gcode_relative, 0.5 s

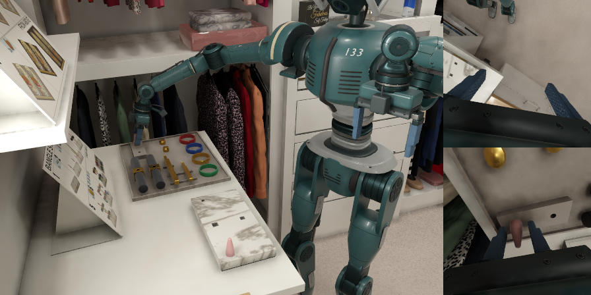R 421 -684 46, 28 -10 -96, 35 94 0, 40. L 308 267 335, 0 0 -100, 0 100 0, 110. Base. Camera 1034 617 710, -56 -69 -46, -77 64 -4

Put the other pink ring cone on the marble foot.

T1 G91 G1 X0.0 Y-0.3 Z-6.2 A0.1 B0.1 C0.0 S40.0
